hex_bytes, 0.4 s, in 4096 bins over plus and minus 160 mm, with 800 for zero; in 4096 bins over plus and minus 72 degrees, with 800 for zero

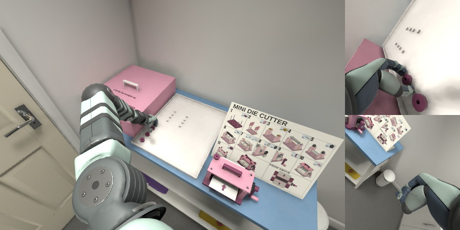R 516 511 -217, 0 100 -1, 55 1 83, 0, tips 18 37 68, 15 38 104, 5 37 62, -9 34 56. L -119 735 608, -1 100 1, -52 0 -85, 38, tips 12 -14 104, 20 -65 105, 5 -65 105, -8 -33 56. Base. Head 54 46. Camera 754, 0 72 70, 100 0 0

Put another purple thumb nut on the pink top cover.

800800800800800800FFF800800800800800800800800800800800800800800800800800800AEB7FC7B580080085780080085F800800800800800800800800800
